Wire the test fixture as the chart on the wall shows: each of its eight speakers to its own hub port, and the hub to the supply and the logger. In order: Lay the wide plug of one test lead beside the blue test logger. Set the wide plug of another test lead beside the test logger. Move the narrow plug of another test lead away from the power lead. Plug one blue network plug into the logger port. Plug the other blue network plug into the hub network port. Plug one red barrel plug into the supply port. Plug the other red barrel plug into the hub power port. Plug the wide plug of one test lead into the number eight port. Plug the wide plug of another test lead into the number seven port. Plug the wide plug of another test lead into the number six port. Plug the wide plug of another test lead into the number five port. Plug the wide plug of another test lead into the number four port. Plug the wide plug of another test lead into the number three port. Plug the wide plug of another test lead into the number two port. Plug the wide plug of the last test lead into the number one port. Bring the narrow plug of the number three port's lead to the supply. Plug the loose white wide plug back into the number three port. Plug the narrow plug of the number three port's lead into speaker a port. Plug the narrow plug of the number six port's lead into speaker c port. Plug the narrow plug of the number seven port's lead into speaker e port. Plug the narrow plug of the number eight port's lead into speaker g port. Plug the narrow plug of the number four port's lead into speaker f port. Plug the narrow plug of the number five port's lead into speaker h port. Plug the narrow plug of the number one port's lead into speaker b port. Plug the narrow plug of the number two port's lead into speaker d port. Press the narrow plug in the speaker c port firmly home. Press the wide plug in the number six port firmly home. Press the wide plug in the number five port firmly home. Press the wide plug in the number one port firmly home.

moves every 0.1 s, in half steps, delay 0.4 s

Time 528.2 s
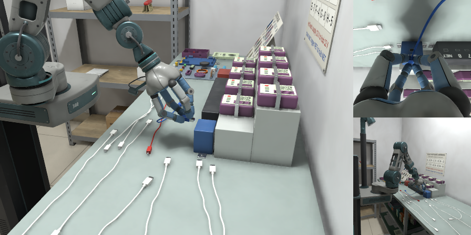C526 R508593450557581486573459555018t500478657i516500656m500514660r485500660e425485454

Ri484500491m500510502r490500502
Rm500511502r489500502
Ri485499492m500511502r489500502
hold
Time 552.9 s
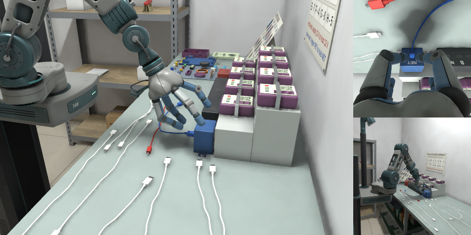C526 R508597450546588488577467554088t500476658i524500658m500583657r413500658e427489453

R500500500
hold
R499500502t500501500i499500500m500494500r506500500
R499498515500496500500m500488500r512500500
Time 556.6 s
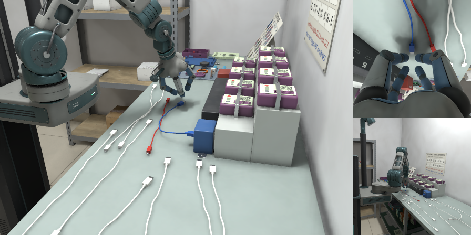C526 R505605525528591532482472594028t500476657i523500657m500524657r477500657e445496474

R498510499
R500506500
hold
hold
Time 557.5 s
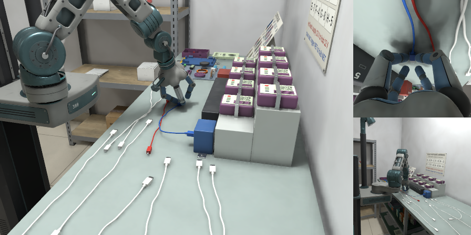C526 R505612525529590531480474594026t500477657i523500657m500523657r477500657e448499477

Rt500505500i496500500m500495500r504500500
Rt500505500i496500500m500495500r504500500
Rt500500499i501500500m500495500r504500500
Rt500500499m500495500r505500500
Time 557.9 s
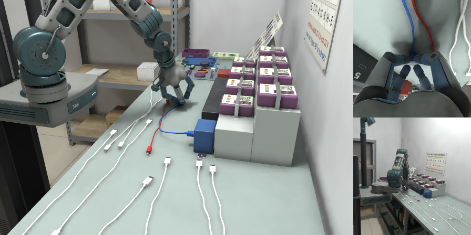C526 R505612525529590531480474594013t500484658i518500657m500516658r482500657e448499477

Rm500495500r505500500
Rm500495500r505500500
Rm500495499r506500499
Rt500502499i499500499r504500498
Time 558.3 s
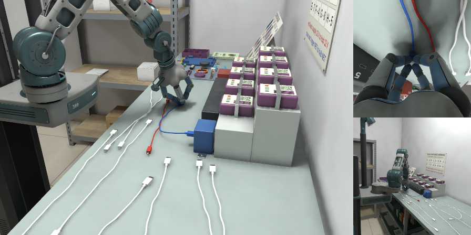C526 R505612525529590531480474594007t500485658i517500657m500511658r487500658e447499477

Rt500505498i494500497m500491495r508500495
Rt500504498i495500498m500492495
Rr507500496
hold
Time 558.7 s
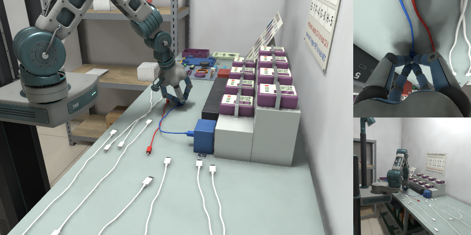C526 R505612525529590531480474594006t500485658i517500657m500510659r488500659e448499477

hold
R500498500
R500494500
R500484500t500504498i494500497m500492496r507500496
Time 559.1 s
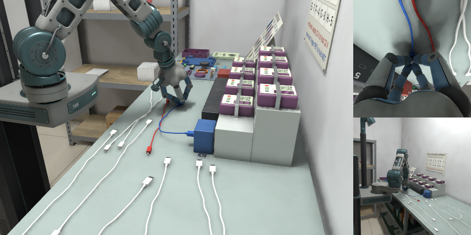C526 R505612525529590531480474594004t500486657i517500657m500509658r489500658e448499477

R501474498i493500497r508500496
R502460492499504502500
R505446482499510502500
R508436466496518503500
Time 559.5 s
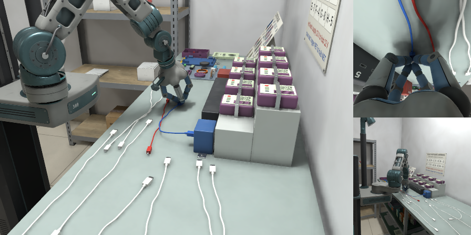C526 R505610525529590531480474594004t500486657i518500657m500509658r489500658e447498476

R513432453495526506500t500505498i491500496m500490495r509500495
R515442449496532507500i490500496m500489494r511500495
R515456449495534509500t500506497i489500495m500488493r512500494
R512472454495534509500t500506497i487500494m500487493r513500493
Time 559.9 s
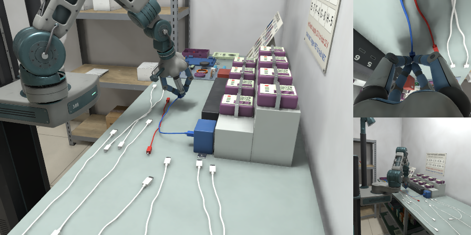C526 R506599521530591528487475596003t500486657i518500657m500509658r489500658e441493472

R511486456495536509500m500486492
R512492459495536509500t500506497
R511492461495536509500t500505498i489500495m500489494r511500494
R512492459495536509500t500502499i492500496m500492496r508500496
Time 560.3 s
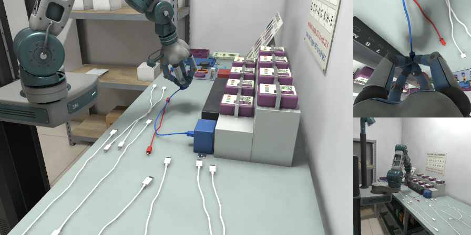C526 R509589510531593518512477597002t500487656i518500658m500508658r489500658e437489467

R512494459497536510500i494500497m500494497r506500497
R512494459500536509500
R510494458500536509500
R510492458498536508500i493500497m500492496r507500496
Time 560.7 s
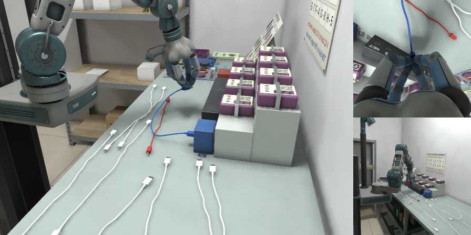C526 R511588502528596509536481592001t500488656i518500658m500508658r489500658e437489467

R511492456500536509500i494500497m500493496r507500497
R514494451500536509500
R518498444502534510500i493500497m500492496
R521506446503530508500
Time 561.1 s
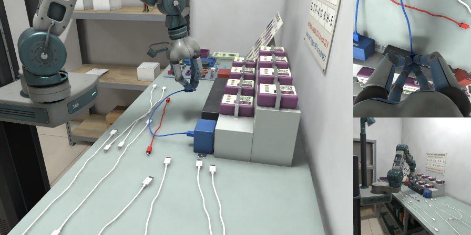C526 R513586493523597502560484579003t500487657i518500658m500509658r489500658e439489466

R525514452502524505500
R526522466501516503500
R525526481
R521526490e521518499
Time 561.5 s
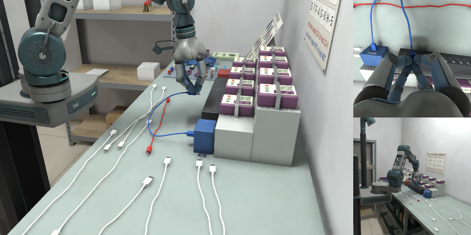C526 R517586481516599497580489558003t500487657i518500658m500509658r489500658e444491464

R513522496e518520500
R505516498
R502512501
R500508500
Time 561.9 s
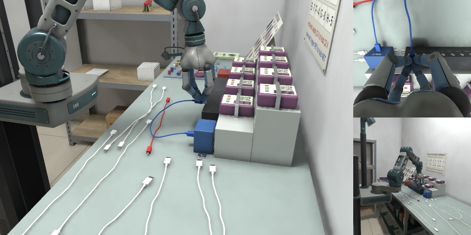C526 R521590476514599497585490552003t500487657i518500658m500509658r489500658e449493463

R500506500
hold
Rt500504498i492500496m500491495r509500495
Rt500505498i491500496m500490495r510500495
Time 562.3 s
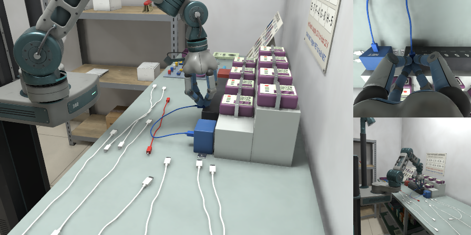C526 R523594475514599497584490553003t500487657i518500658m500509658r488500658e451496463

Ri490500495m500489494r511500494
Rt500497500i502500500m500488494r512500494
hold
hold
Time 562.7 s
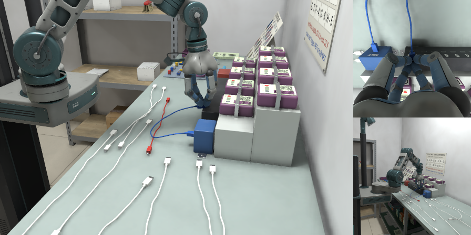C526 R522594476514599497584490553003t500487657i518500658m500508658r489500658e451496463

Rt500497500i502500500
Rt500497500i502500500
R498502499499502502500i502500500
Rt500497500i502500500
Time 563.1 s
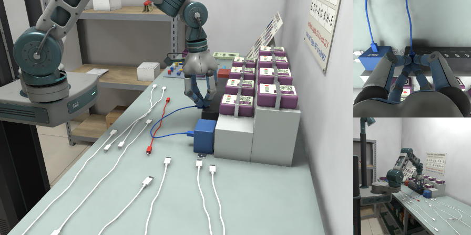C526 R523594476514599497584490553005t500484657i518500657m500508658r489500658e451496463

R500502500500500500500t500497500i502500500
Rt500496500i502500500
Rt500496500i502500500m500489493
Rt500495501i502500500
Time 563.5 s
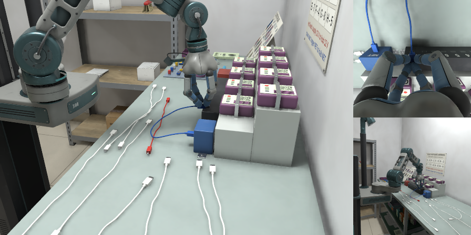C526 R522594475514599496585490552008t500481657i520500657m500508658r489500658e451496463

Rt500495501i502500500
Ri502500500
Rt500498500i502500500
R498502499498500495500i503500500
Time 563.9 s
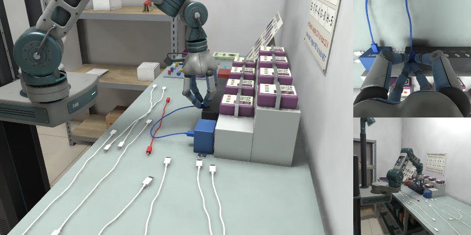C526 R523594475514599497585490552013t500475657i522500657m500508658r489500658e451496463

R497502501497500489500i503500500
R495504502495500479500i503500500
R493506501492500471500i504500501
R490506502492500467500i504500501
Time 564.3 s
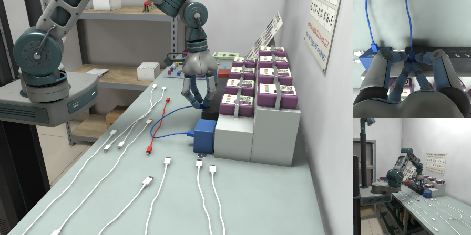C526 R523594475514599496585490552017t500472658i524500657m500508657r489500658e451496463

R490506502491500464500
R493508501490500466500
R493506501491500469500
R495506502494500477500
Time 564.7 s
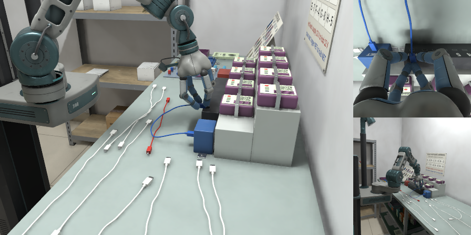C526 R522595476534594492581475553017t500472658i529500657m500508657r489500658e443493464

R497504501495500484500
R500504500497500492500
hold
R500502500
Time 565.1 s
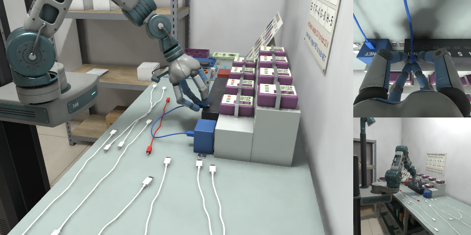C526 R521595476554583487574460555017t500472658i530500658m500508657r489500658e437492467

hold
hold
Rt500505500i494500500m500497500r505500500
Rm500498500
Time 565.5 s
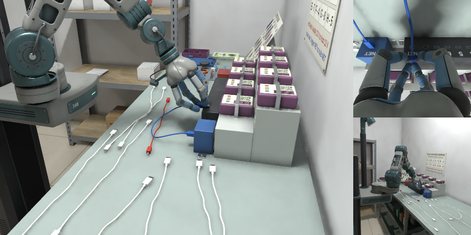C526 R521595476558581486572458555017t500472658i530500658m500508657r489500658e437492467

Rt500505500i494500500r505500499
Rt500505500i494500500m500499499
Rt500505500i499500500
Rt500503500
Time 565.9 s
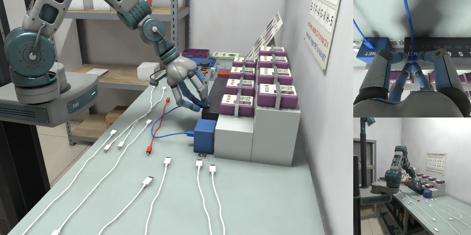C526 R521595476558581486572458555015t500476658i527500658m500509659r488500660e437492467

Rt500505497i489500495m500488494r514500493
R497500501t500510494i479500490m500479488r522500487
R494498504t500514492i473500486m500473482r529500481
R487496503i475500486m500473482
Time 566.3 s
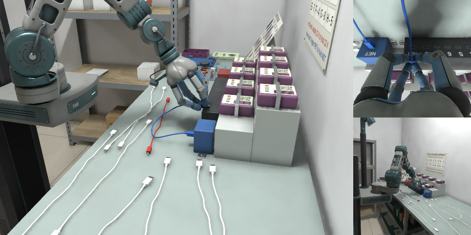C526 R521595476557581486572458555012t500480658i525500658m500510659r489500660e437492467

R482494504m500474483
R478492504i476500487
R479492505
R485496503
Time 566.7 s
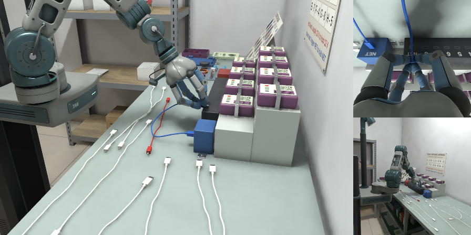C526 R520595476557581486572458555007t500482656i522500657m500509658r490500659e436492467

R490500502
R495500502
hold
hold
